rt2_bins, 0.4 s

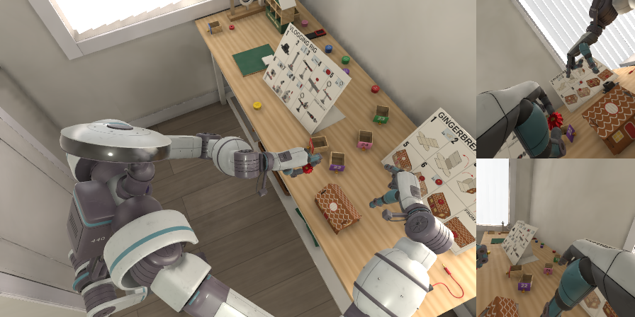R 804 -361 968, 2 53 -85, 82 48 32, 79, tips 21 -9 153, 21 125 154, 9 54 93. L 669 -158 928, 53 -11 -84, -80 25 -54, 18, tips 25 -32 133, 25 -85 135, 9 -56 79. Base. Camera 236 -542 1915, 21 48 -85, 85 -53 -9

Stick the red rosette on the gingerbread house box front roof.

0 108 98 131 128 130 125 87 128 128 128 128 128 128 128 128 128 107 57 117 135 106 124 249 128 128 128 128 128 128 128 128 128 128 128 128
